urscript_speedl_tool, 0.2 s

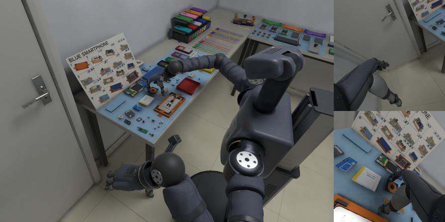R -18 755 954, 0 100 0, -85 -1 53, 88, tips 15 -4 124, 24 98 125, 6 99 126, -10 40 66, -21 39 60. L -64 581 274, 0 100 0, 93 0 -37, 96, tips 15 12 123, 21 -106 124, 4 -106 125, -13 -107 122, -28 -104 102. Base. Camera 800, 5 69 72, 100 -7 0

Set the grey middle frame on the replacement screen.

speedl(in_tool([-0.041, 0.312, 0.007, 0.00, 0.00, 0.00]), a=5) # right
rq_move(22) # right
set_thumb([0.000, 0.000, 0.000]) # right
set_index([0.000, 0.000, 0.000]) # right
set_middle([0.000, 0.000, 0.000]) # right
set_ring([0.000, 0.000, 0.000]) # right
set_little([0.000, 0.000, 0.000]) # right
speedl(in_tool([0.000, 0.000, 0.000, 0.00, 0.00, 0.00]), a=5) # left
rq_move(0) # left
set_thumb([0.000, 0.000, 0.000]) # left
set_index([0.000, 0.000, 0.000]) # left
set_middle([0.000, 0.000, 0.000]) # left
set_ring([0.000, 0.000, 0.000]) # left
set_little([0.000, 0.000, 0.000]) # left
set_base([0.000, 0.000, 0.00])
